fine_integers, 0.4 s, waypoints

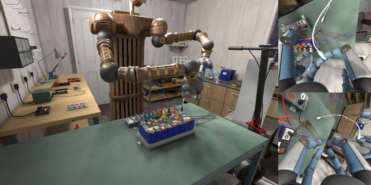R 588 207 223, -37 60 -71, 34 80 50, 30, tips 0 -25 179, 25 0 179, 0 25 179, -24 0 179. L 501 363 279, 22 -35 -91, -46 79 -42, 6, tips 0 13 162, 115 0 177, -1 -13 161, -117 0 177. Base. Camera 1189 -501 529, -84 42 -33, 45 90 1
58778,20673,22312,-2877,-25142,-8198,2984,0,-2478,17897,2497,12,17904,-6,2466,17868,-2416,-40,17921,50091,36296,27904,-7759,28540,-6169,628,0,1300,16156,11523,-43,17700,-51,-1288,16146,-11728,33,17677,0,0,0

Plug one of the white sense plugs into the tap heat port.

58772,20658,22333,-2877,-25144,-8204,3039,0,-2485,17897,2525,11,17940,-6,2433,17953,-2449,-39,17936,50053,36241,34205,-15338,26036,-8423,0,0,430,15467,11506,-42,17705,-13,126,15062,-11704,33,17690,-5,4,-2
